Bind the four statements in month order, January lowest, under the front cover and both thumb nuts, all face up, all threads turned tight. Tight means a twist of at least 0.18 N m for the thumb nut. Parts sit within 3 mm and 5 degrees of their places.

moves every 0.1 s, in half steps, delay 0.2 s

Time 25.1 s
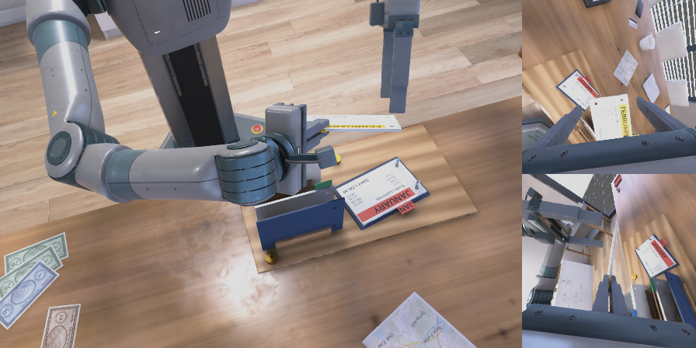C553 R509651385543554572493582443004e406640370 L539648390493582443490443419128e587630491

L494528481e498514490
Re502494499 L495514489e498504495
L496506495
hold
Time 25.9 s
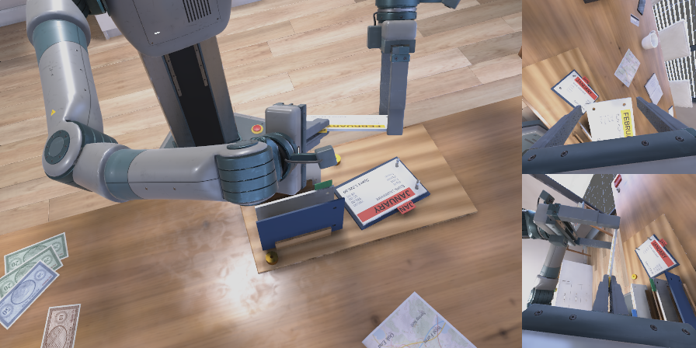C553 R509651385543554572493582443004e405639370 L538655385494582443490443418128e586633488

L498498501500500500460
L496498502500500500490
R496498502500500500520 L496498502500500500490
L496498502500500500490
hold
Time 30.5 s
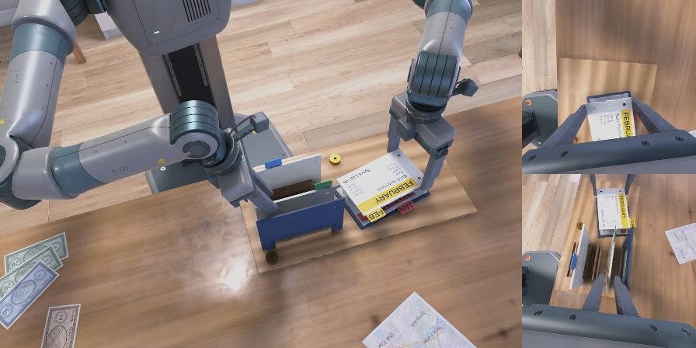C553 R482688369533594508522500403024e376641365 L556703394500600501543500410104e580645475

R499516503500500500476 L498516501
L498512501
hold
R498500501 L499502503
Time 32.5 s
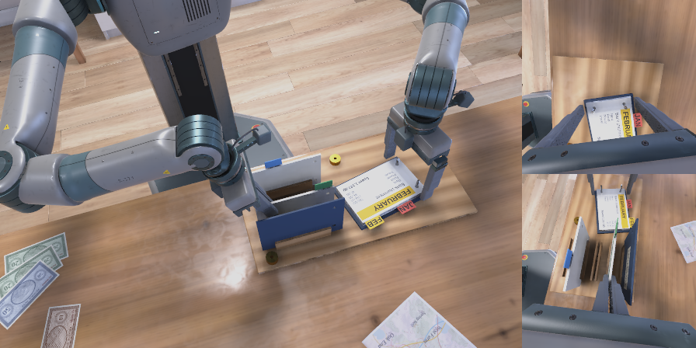C553 R482694369533594508522500403004e375645366 L556710394500600501543501410118e579648475

R502398505503502501500 L478396501486512498500
R512388512513506501500e528442494 L464380498479520496500
R524396520527510501500e542450497 L453380499472526495500e514452518
R535420524538512501500e553470501 L446386498467530495500
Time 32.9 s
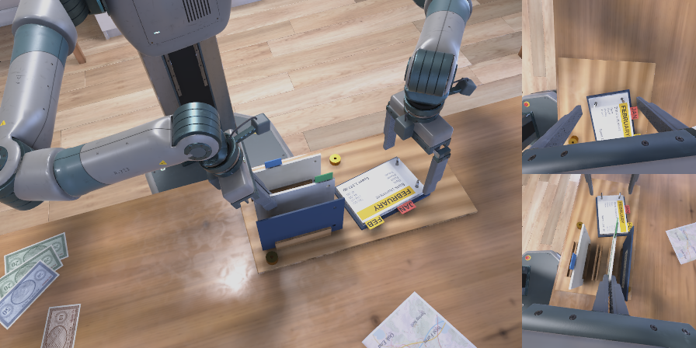C553 R482685369533594508522501402004e376640365 L555700394501600498541497409128e580645476

R541440528544514500500e556490503 L444390497465530496500
R541454528545514502500e551500506 L442394497465532496500
R541458528545514502500 L442394497465532496500
R541460528545516502500 L439392496465532496500
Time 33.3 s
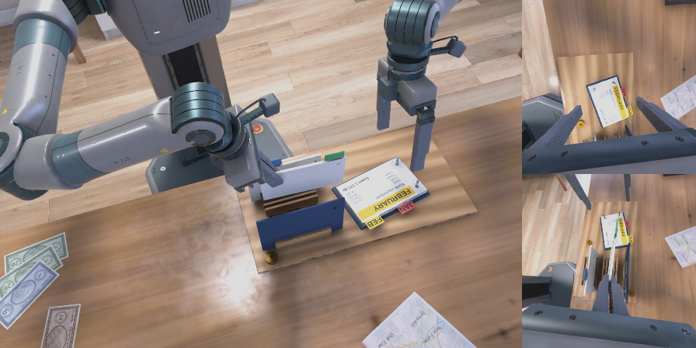C553 R487670372533591523516519403004e384634365 L547681393502598479525480405128e583637480

R541460528544516500500 L440394498464532494500
R543460527544516500500 L438394499464532494500
R543460527544516500500 L440400498467532495500
R543458527547516501500 L451416498472526497500
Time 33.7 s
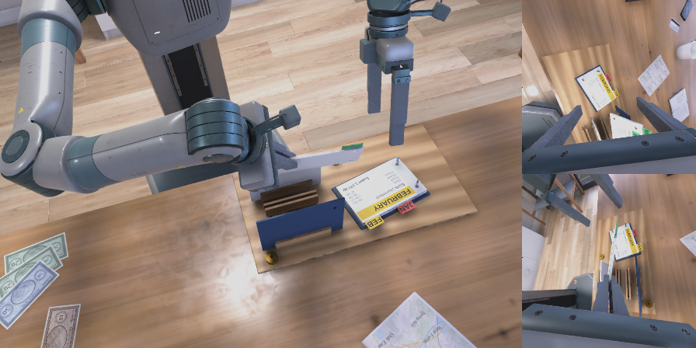C553 R494664377535583543507544410004e392634366 L537663393500592460507460409128e585632483

R543460527547514501500 L465440500479518498500
R542458525545514502500 L478464501488510499500
R539460524542514501500 L487480501494506501500
R530466519533512501500
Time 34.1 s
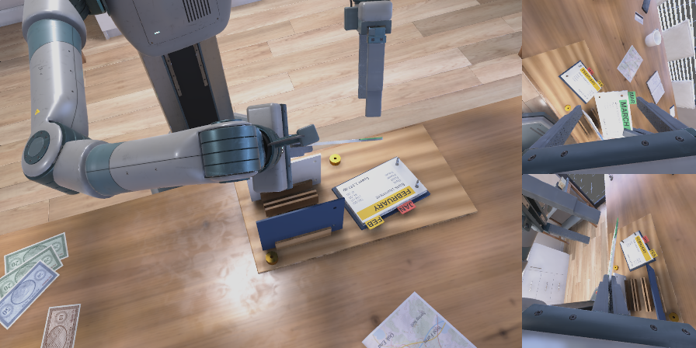C553 R502657381539570560499566425004e400637368 L529649393495583445492445417128e585629485

R519476513522508501500
R510486509513506501500 L496498502500500500500
R505490506508504499500
hold
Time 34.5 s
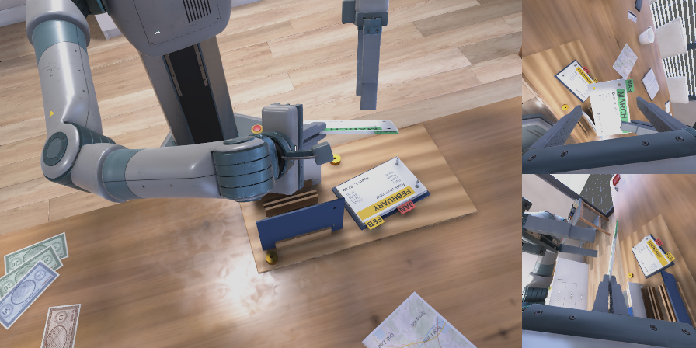C553 R508652384543556571494580440004e405640370 L528646393493582443490443419128e586628485

hold
hold
L496506495
L495516489
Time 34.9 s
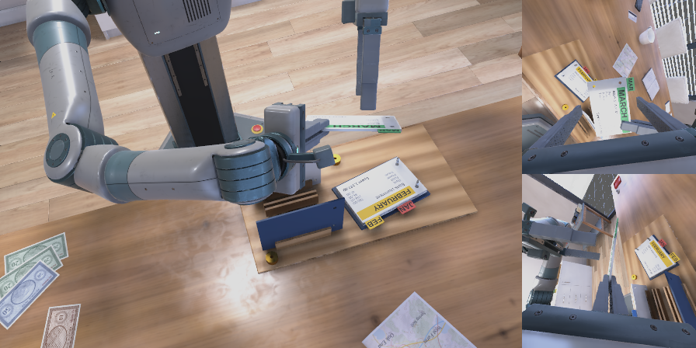C553 R509651385544554572493582443004e405641370 L528646393493582443490443419128e585628485

L492532477
L490542472
L490540472
L491530480e494514487
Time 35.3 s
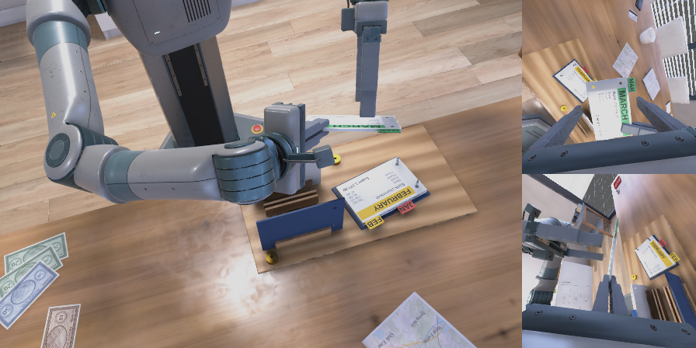C553 R509651385544554572493582443004e405641370 L528650390493582443490443419128e585630484

L494516487
L496508495
hold
hold
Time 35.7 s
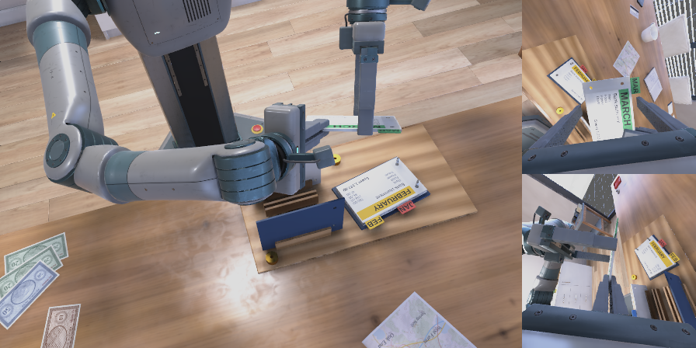C553 R509651385544554572493582443004e405641370 L527655387493582443490443419128e584633482

hold
L498498501500500500460
L498496501500500500460
L498496501500500500460
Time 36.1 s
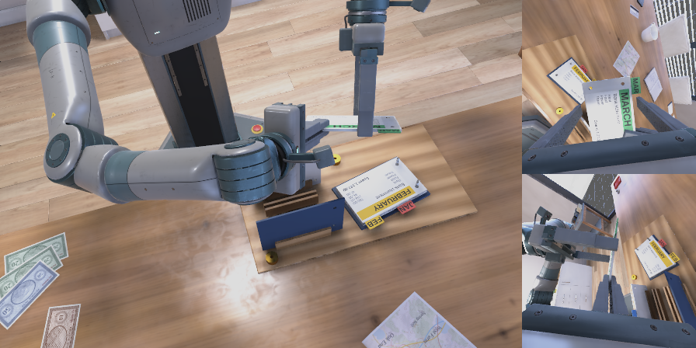C553 R509651385544554572493582443004e405641370 L526656386493582443490443419113e584633482

R498496501500500500500 L496498502500500500490
R498498501500500500520 L496498502500500500490
L496498502500500500490
R496498502
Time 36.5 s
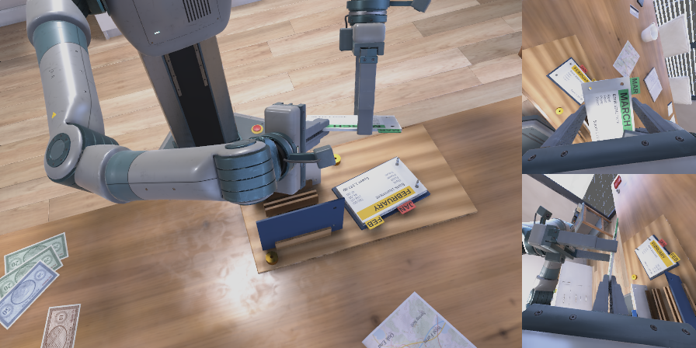C553 R509651385544554572493582443005e405640370 L527655386493582443490443419104e584633482

hold
R491492495
R486484482
R472474467497498499500e494472496
R456466450491496500500
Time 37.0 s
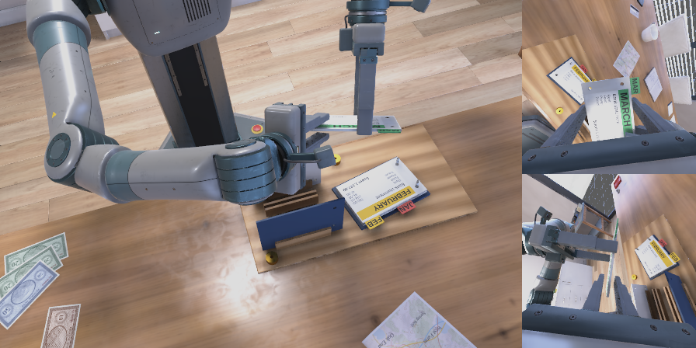C553 R509651384544554572493582443024e405640370 L526656386493582443490443419104e584633482

R443474455479494498500 L501502502502498499500
R442496478469490499500 L505510502505494502500
R445522505460488498500 L512526503514486502500
R452536519457486497500 L522544505521480504500
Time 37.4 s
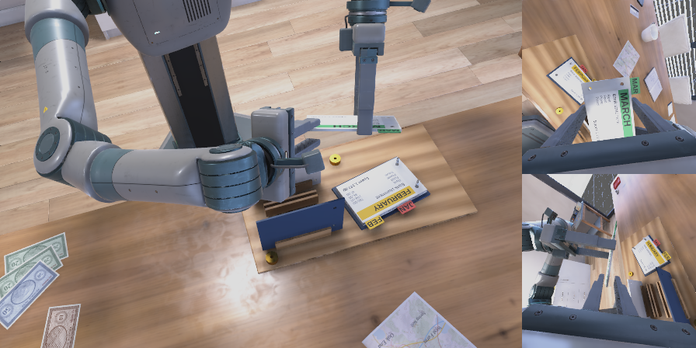C553 R503646377543557570494579439024e403635369 L527656386493582443490443418104e584633482

R454542525455484498500 L531558506530474504500
R454542525455484498500 L536566506533470505500
R455542527455484498500e450490491 L536566506535470504500
R454540525455484498500e453490493 L536568508535470504500
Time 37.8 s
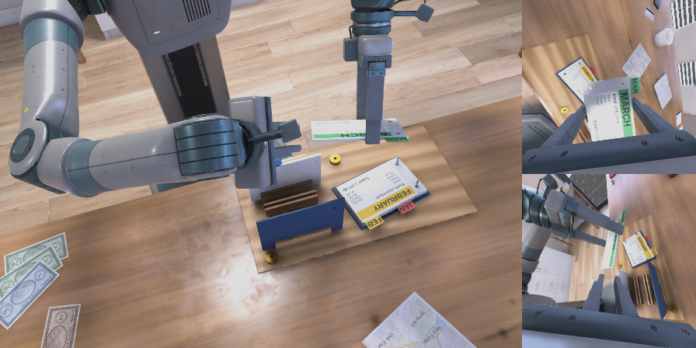C553 R494652379538573556501560420024e392634366 L531664387497589454502454411104e583634478

R455540527455484498500 L535566509535470504500
R455540527455484498500 L536566508535468504500
R456542524455484498500 L536568508535468504500
R456542524455484498500 L535570509535468504500
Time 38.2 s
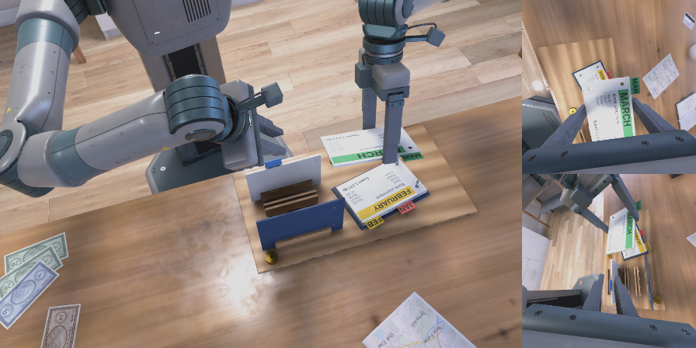C553 R488659383535584541509540409024e385632365 L537674388500596471517471406104e581636475

R458552523455486498500 L532576508532470503500
R460566522457486497500 L527584508528476503500
R469572518466488498500 L520584506521482502500
R479566512 L511572504
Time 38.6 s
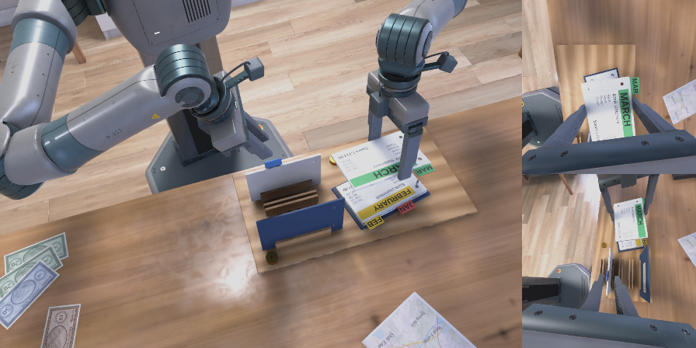C553 R481666387534592520517515403024e378632365 L543686389501600491535491407104e578639469

R490548507 L503550501
R495528504 L499528503
L498508501
L499500503500500500500
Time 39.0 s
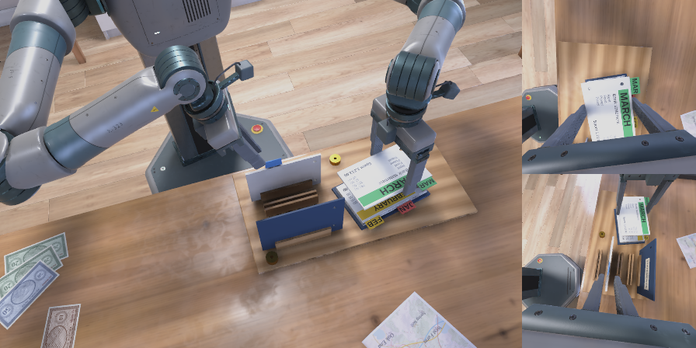C553 R477677389534594508522500403024e375637365 L545699389500600500542500409104e576645468

hold
hold
hold
R498512501 L496502500500498500500
R498528501 L496506500
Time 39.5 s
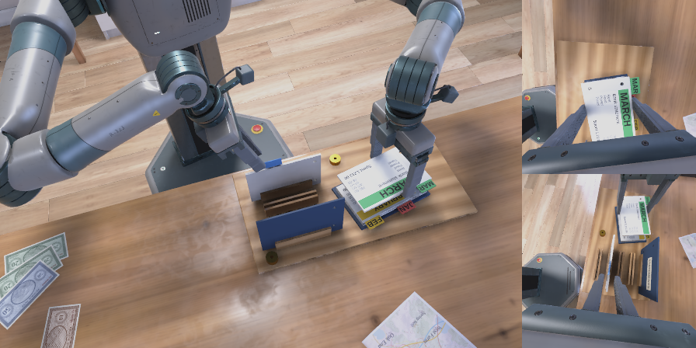C553 R477679389534594508522500403024e374638365 L546701389500600500542500409104e576646468

R498554501498500501500 L496510500
R498570501 L496512500
R499568503 L496512500
R498554501 L496512502
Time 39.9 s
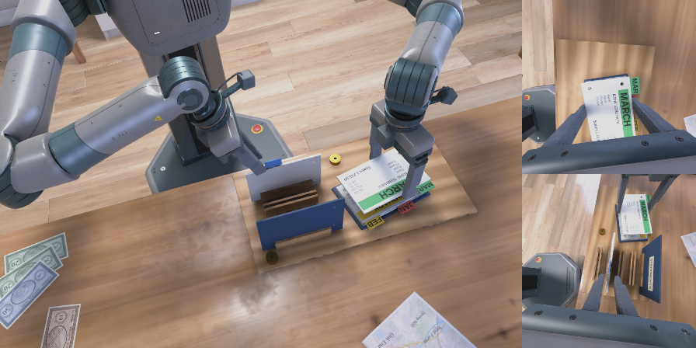C553 R477683389534594508522500403024e374640365 L545702389500600500543500410104e576646468

R499532503 L498516501
R498516501500500500476 L499518503
L499518503
L498516501
